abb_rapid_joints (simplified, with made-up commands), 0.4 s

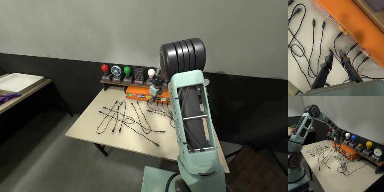R joints -28 38 -16 95 24 43 -59, 560 185 929, 9 14 -99, 85 -53 0, 26. Torso joints 371. Base. Camera 1 150 1512, 72 14 -68, 19 -98 0
MoveAbsJ [-28.0,37.8,-16.2,95.2,23.7,43.3,-59.1], v10, fine, tool0;
g_MoveTo 25.7;
Set_torso [370.7];
Set_base [0.0,0.0,0.0];

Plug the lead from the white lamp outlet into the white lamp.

MoveAbsJ [-23.2,40.3,-7.7,96.0,20.4,42.1,-79.7], v150, fine, tool0;
Set_base [0.1,0.0,0.0];
